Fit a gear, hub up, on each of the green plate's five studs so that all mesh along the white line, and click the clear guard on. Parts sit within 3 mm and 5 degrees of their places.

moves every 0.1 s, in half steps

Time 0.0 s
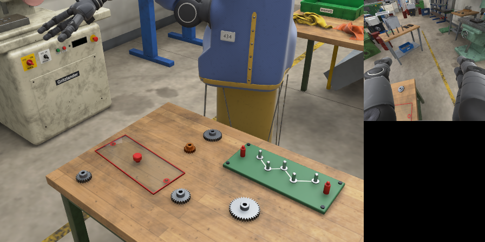C533 R388612569431540439441517579152t500408677i515590678m485590678e402546713

R504496501
B497501506
B489503521
B480505537
B475506546
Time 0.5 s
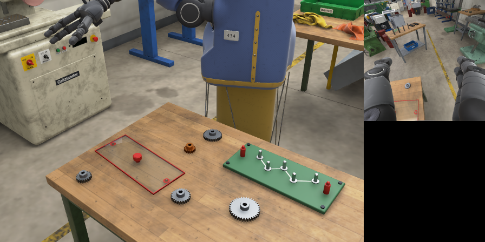C533 R400612559437540434435518574152t500408677i515590678m485590678e403546707

B476506544
B482504533
B491502516
hold
hold
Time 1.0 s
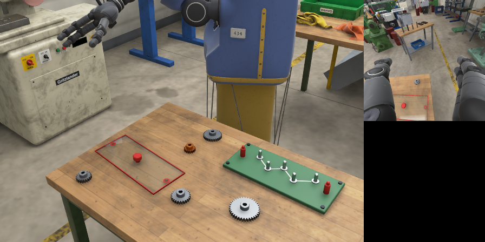C533 R413612552442540429429518568152t500408677i515590678m485590678e404546697

hold
R508494506
hold
hold
hold
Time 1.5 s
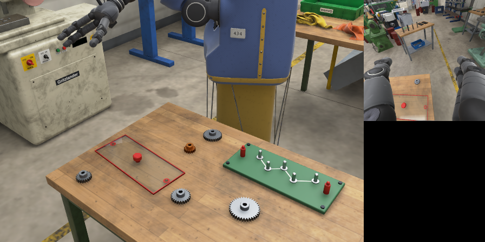C533 R413612552442540429429518568152t500408677i515590678m485590678e404546697

hold
hold
hold
hold
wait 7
R495518504504498501500t500504500i500496500m500496500
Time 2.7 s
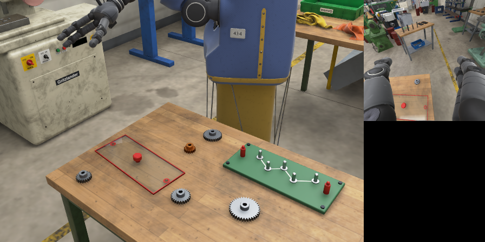C533 R413612552442540429429518568152t500408677i515590678m485590678e404546697

R484544508511496501500t500512500i500488500m500488500
R472570511515494501500t500512500i500489500m500489500
R467586513519492500500t500510499i500490499m500490499
R468582513519492500500t500507499i500490499m500490499
R477566512515494501500t500506500i500489500m500489500
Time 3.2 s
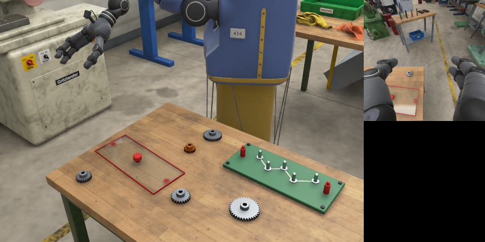C533 R405632555446550432425508565127t500424677i515573678m485573678e393566700

R490534508509496501500t500506500i500488500m500488500
R501508504t500507500i500488500m500488500
Rt500507500i500488500m500488500
Rt500508500i500488500m500488500
Rt500508500i500488500m500488500
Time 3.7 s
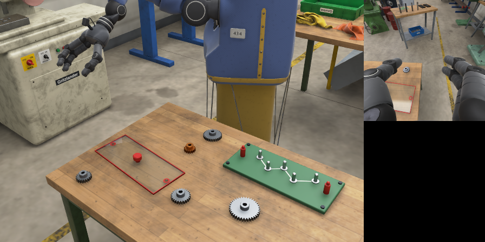C533 R404637555447553433423505564098t500434677i515555678m485555678e391571701

Rt500509500i500488495m500488495
R503494501t500509500i500488489m500488489
R503492503t500510500i500487483m500487483
Rt500510499i500489487m500489487
Rt500512492i500496493m500496493
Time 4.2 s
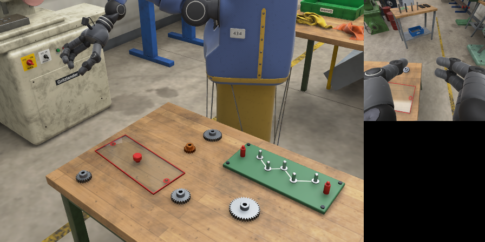C533 R404636556447553433424505564062t500449676i515534662m485534662e391571701

Rt500512487i500497499m500497499
Rt500512484i500498500m500498500
Rt500510492
Rt500505501i500494498m500494498
Rt500497502i500499500m500499500
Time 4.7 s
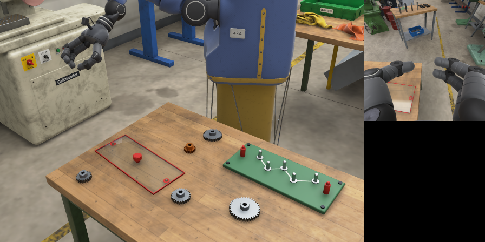C533 R404636556447553433424505564040t500467662i515530660m485530660e391571701

R501498502t500499497i500501500m500501500
R499498503500502500500t500502496
R497500505t500501498i500500499m500500499
R497500505t500505498i500494498m500494498
R495502504501502497500t500501499i500501500m500501500
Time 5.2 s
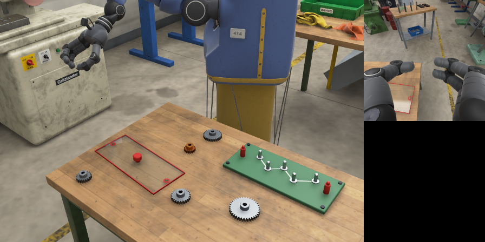C533 R402637556447553434424505565039t500467659i515528659m485528659e390573702

R491504505i500502501m500502501
R491504505501502497500
R491504505
R492506507499502498500
R490508508501502497500
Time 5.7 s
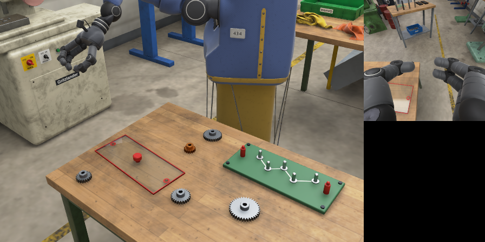C533 R399639557447555435425507566040t500468658i515530660m485530660e389578704

R487508506501504497500
R487510504501504497500
R487510504501502497500
R485512507501502496500e490542514
R485514507501502496500e490542514
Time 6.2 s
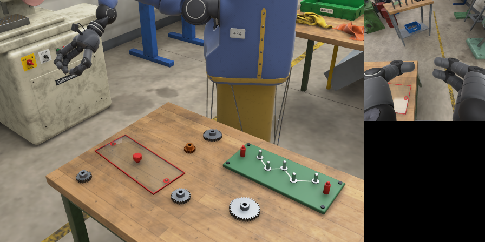C533 R394643559448558437427508568040t500468658i515530660m485530660e387584706

R487516504503502495500e491538510
R489518504503502495500e491538505
R489520504503502497500e491536505
R488520502503502497500e492534507
R490522501503502495500e492536507
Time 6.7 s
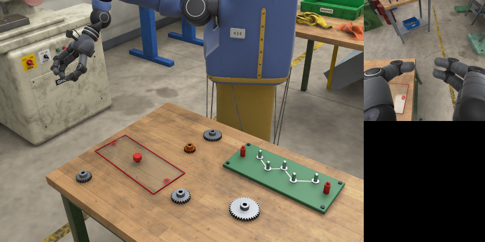C533 R390650559450562439428510569040t500468658i515530660m485530660e384593707

R492522501503502495500e492536503
R493524498503502495500e492534503
R492526496503500495500e494534502
R494526496503500495500e494532502
R496526495504500494500e494530496
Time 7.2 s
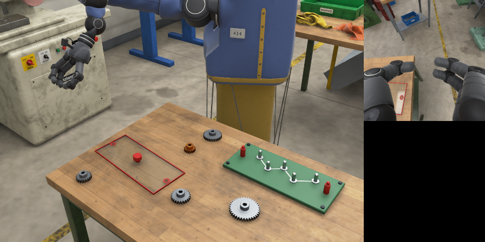C533 R387658558453566441429512569040t500468658i515530660m485530660e382604707

R499528492504498494500e495530497
R501528489503498495500e496530493
R502528487503498495500e496526493
R504528486504498494500e495526491
R508528485504496494500e496528487
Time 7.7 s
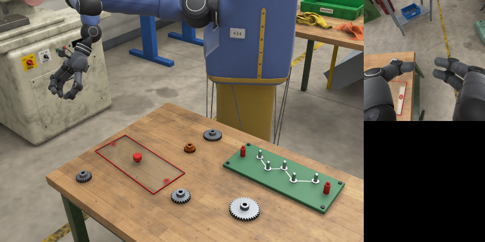C533 R387667555459570442428514568040t500468658i515530660m485530660e380614703

R511528482504496494500e496524487
R511528482505496496500e495526485
R512526479503496497500e496522480
R513524477503494497500e494522483
R515524476505494496500
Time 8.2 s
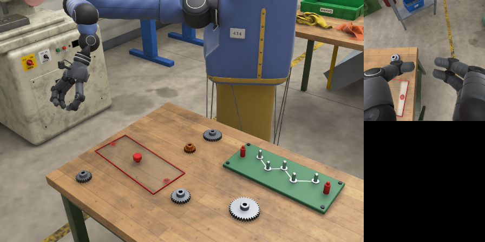C533 R389676549464574443426514565040t500468658i515530660m485530660e378622696

R517522475505494496500
R519524475505492496500
R519520475504492499500
R521518474504492499500e497514472
R522516471504492499500e497510467
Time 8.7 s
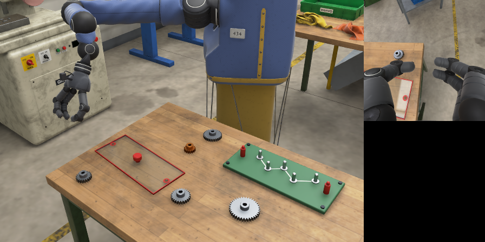C533 R394682541471578445421513560040t500468658i515530660m485530660e377628687

R521514470504492501500
R522512471504492501500
R524512471504492501500
R522508471504492501500e499498466
R522506471504492501500e498482469
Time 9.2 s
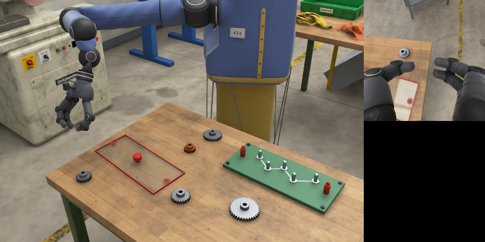C533 R399687533475580446417511555040t500468658i515530660m485530660e377632676

R523504469505490503500e499484466
R526502464507488502500e502484455
R525500462506490504500e500486456
R523500467506490504500e503488459
R518498473505492503500e501490466
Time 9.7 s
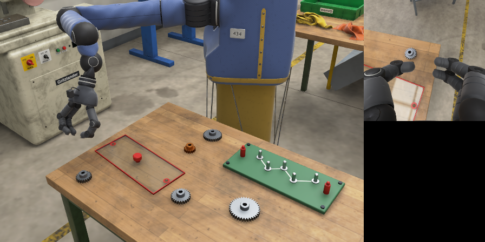C533 R404688524477582448412506548040t500468658i515530660m485530660e377629665

R516496478503492503500e504490475
R516494478504492505500
R514492478504494505500
R514492478504494505500
R511490482504494505500
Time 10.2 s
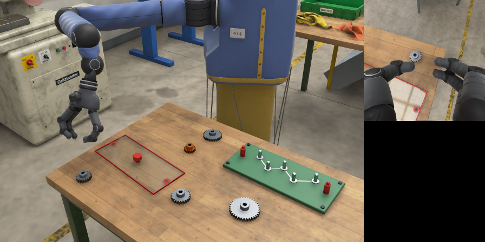C533 R407687517477584450409500542040t500468658i515530660m485530660e379627656

R511490482504494505500
R509490482504494505500
R508490485502494506500e506452485
R508488485502494506500e504444488
R506482485503494508500e506454481
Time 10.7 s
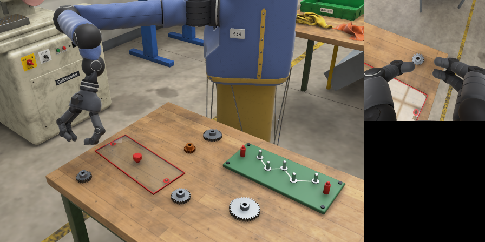C533 R409686512476584451407495537040t500468658i515530660m485530660e380622650

R506484485504496507500e505470484
R504488488504496505500e505484484
R503488491501496504500e504486488
R504488492501498504500e503490491
R504486492501498504500e504488488
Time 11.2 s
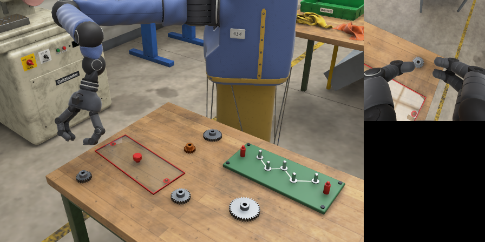C533 R409683509474584453406490533040t500468658i515530660m485530660e381615645

R502488493502498506500e504488488
R502488493501498504500e504490488
R503490495501498504500e503488495
R501490496501498504500
R501490497
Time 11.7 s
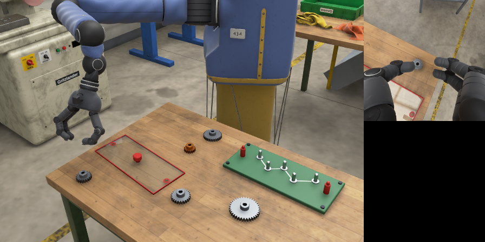C533 R409681507472584454406486531040t500468658i515530660m485530660e383611642

R501490497501498502500
hold
R504494499
R504494501501500502500
R503494501
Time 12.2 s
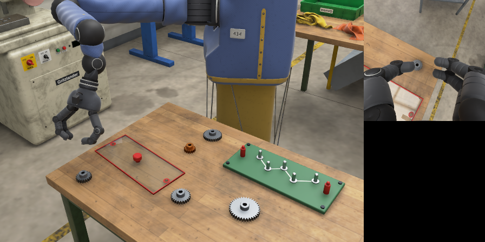C533 R409680506471584454406484530040t500468658i515530660m485530660e383611641

hold
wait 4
R505496503
hold
hold
hold
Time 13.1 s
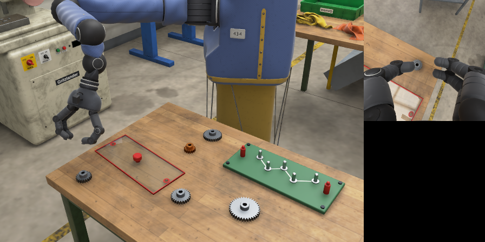C533 R409680506471584454406484530040t500468658i515530660m485530660e383611641

R501502497506500498500e504488492
R498508494511498496500e509476482
R496528493517498494500e513474470
R495550491523498492500e518476458
R495556491519498494500e516486461
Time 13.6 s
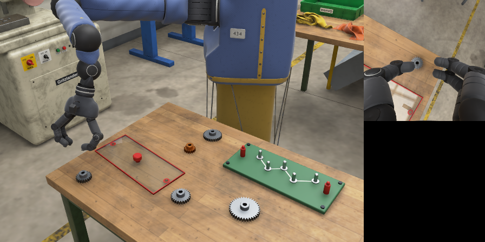C533 R408687504476590465405485527040t500468658i515530660m485530660e386604634

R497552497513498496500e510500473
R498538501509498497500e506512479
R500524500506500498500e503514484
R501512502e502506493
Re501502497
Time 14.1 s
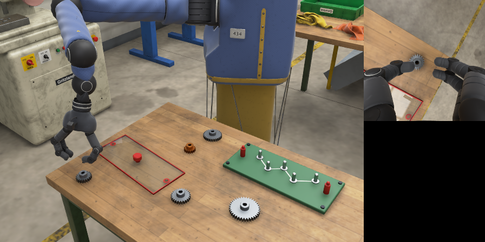C533 R406697504478594472404485525040t500468658i515530660m485530660e388605629

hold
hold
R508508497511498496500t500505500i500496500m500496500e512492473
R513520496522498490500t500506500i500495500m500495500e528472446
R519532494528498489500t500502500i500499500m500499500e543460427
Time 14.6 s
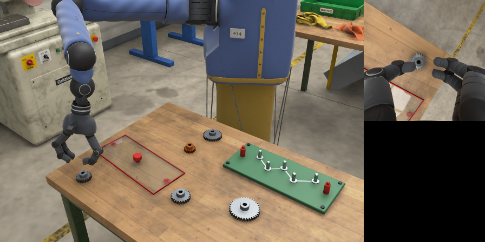C533 R408700503482596480404487523033t500471658i515527660m485527660e391601623

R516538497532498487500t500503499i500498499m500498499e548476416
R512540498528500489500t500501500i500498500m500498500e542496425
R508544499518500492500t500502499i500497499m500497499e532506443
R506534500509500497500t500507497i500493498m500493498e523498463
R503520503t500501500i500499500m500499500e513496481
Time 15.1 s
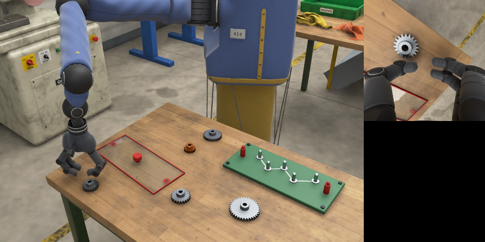C533 R410712502491600500403491521026t500475657i515523659m485523659e400597607

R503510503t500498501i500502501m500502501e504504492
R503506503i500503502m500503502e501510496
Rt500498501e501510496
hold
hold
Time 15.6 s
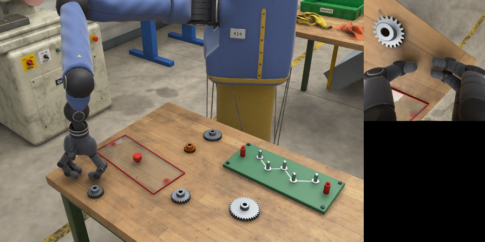C533 R411714502491600500403491521029t500473658i515525660m485525660e400597606

hold
R503484501
R504470499
R511458490500498500500
R518450479500496500500
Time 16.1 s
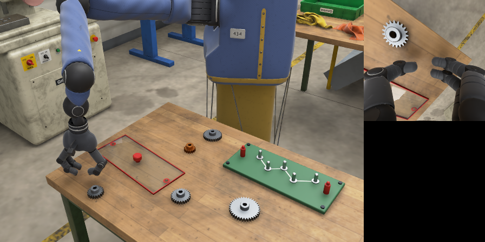C533 R412708501491600500402491519029t500473658i515525660m485525660e401595606

R527456468500496500500
R535472459500494500500
R537488454500494500500
R537498452500494500500e540498449
R535510454498494501500
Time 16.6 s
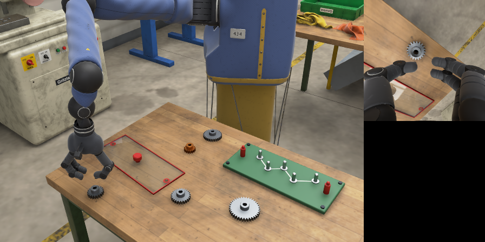C533 R421704488491600500401492514029t500473658i515525660m485525660e409592595

R533518461498494501500
R523528473
R513534487
R506528498498498501500
R504520501
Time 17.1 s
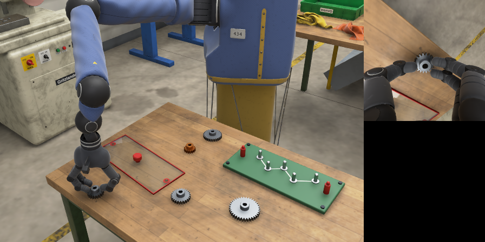C533 R425712483491600499401492511029t500473658i515525660m485525660e414596588

R503510501
R503504501
R501502504t500500501
R501502502
Rt500499502
hold
Rt500503502i500496500m500496500
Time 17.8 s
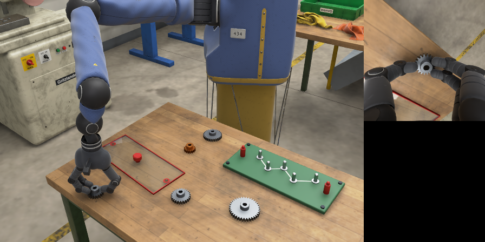C533 R425713483492600498401492511028t500475658i515525660m485525660e414597588

Rt500511501i500488500m500488500
hold
Rt500502498i500497497m500497497
Rt500506494i500494494m500494494
R501504504t500511491i500490492m500489492
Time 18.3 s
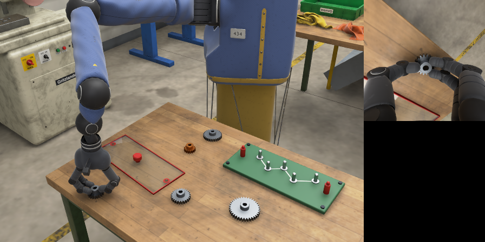C533 R425714483492600498401492511017t500480656i515520659m485520659e414597588

R501498504t500511494m500490494
R501490504t500514494i500487494m500486494
R501480504
R501464502
R507452502
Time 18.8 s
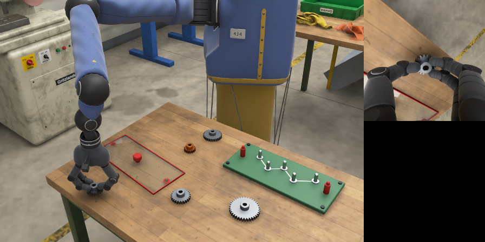C533 R425709483491600498401492511017t500480657i515519660m485520660e413595589

R528448503500498500500
R553452501502494499500
R578458501502490499500
R595464500500488500500e528480478
R602470502500488500500e540464474
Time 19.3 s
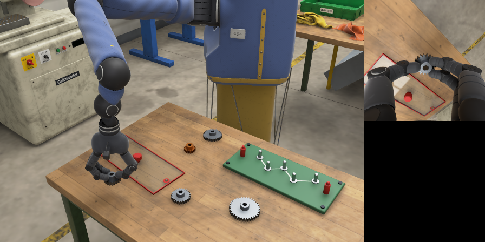C533 R443699483492600498400492503017t500480657i515519660m485520660e417589587

R604476503500488500500e545458472
R604480503500488500500e541474471
R604484503501488497500e539488470
R602488504501488497500
R602488504500488500500
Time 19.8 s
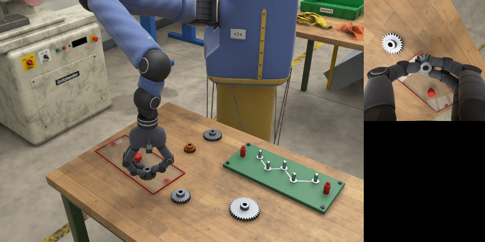C533 R471695483492600497401491492017t500480657i515519660m485520660e429580580

R604488503500488500500
R606490502499488498500
R606492502501486497500
R604492503502488499500
R604494503500488500500e556494464
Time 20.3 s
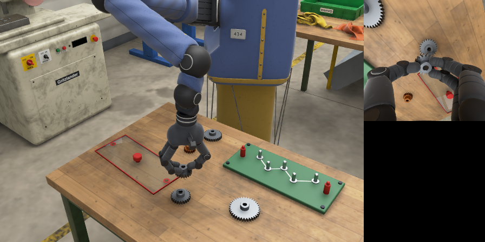C533 R500694483492600497402492480017t500480657i515519660m485520660e441579570

R606494502499488498500e556494466
R604494503499488498500
R604496503499488498500
R604496503500486500500
R606494502500486500500
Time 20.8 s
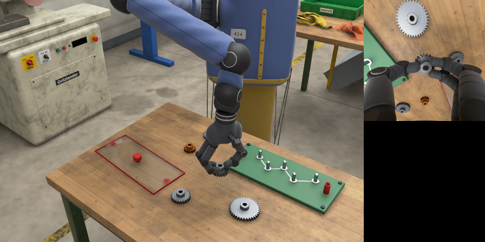C533 R529694482493600496406492468017t500480657i515519660m485520660e458577561

R607496504500488500500
R602496504499488498500
R604496503499488498500
R602496504500488500500e578500474
R607498504498488501500
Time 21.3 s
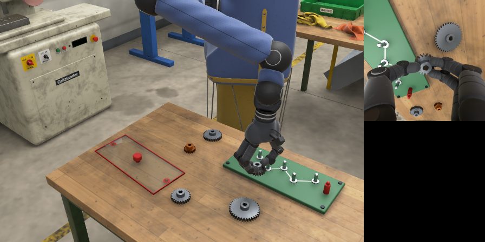C533 R557694483493600495410492457017t500480657i515519660m485520660e478577553

R604496503497488499500
R604498503499488498500
R602500502500488500500
R606500502498488501500
R602500504498488501500
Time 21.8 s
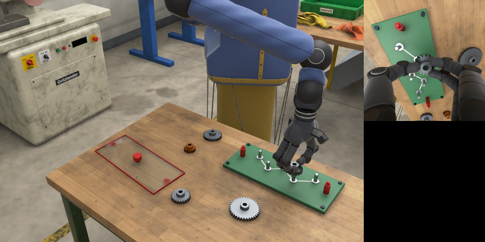C533 R586695482494600494416491447017t500480657i515519660m485520660e502578547

R590502504500490500500
R575504502499492498500
R558504502497494499500
R540502501497496499500
R522500503
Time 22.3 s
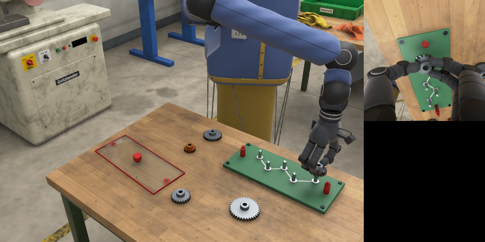C533 R603697482495600493419492442017t500480657i515519660m485520660e518580545

hold
hold
hold
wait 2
R501496502
R499496503501500502500
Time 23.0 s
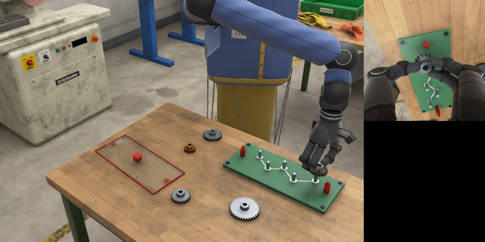C533 R603697482495600493419492442017t500480657i515519660m485520660e518581545

Rt500514492i500488494
hold
hold
R504502507
R506508511
R504510513
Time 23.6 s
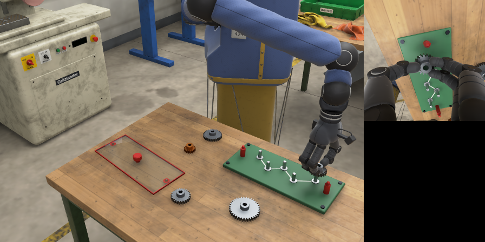C533 R603698483494600493419491442017t500480657i515519660m485520660e518581545

R504508513
R504508513
R504508513
R503510508
R503512503
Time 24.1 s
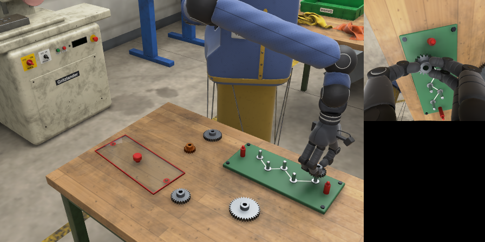C533 R604701486494600493419491442017t500480657i515519660m485520660e518583545

R503514501
R501516502
R501518502
R503522501
R503516501
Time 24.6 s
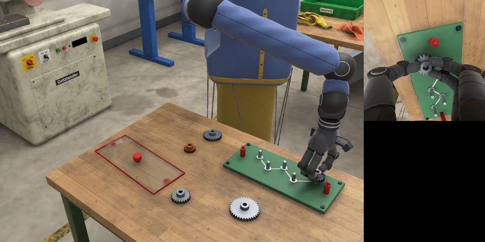C533 R604707486494600493419491442017t500480657i515519660m485520660e518586543

R501514502
R501510502i500488495m500485492
R501506502
hold
hold
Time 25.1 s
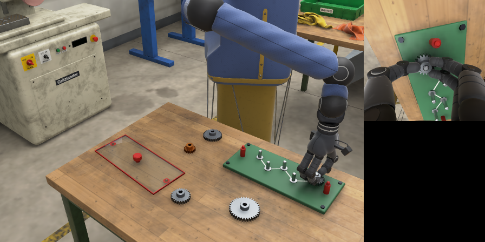C533 R604710486494600493419491442017t500480657i515519660m485520660e518588543

Rt500507496i500494497m500492496
R501496502t500500499i500499500m500499500
R501492502t500498500i500501500m500502500
R503486501t500497500i500503500m500503500
R503476501t500497500i500504500m500504500
R501466502t500493501i500508500m500508500
R496454501495498497500t500491501i500509500m500508500
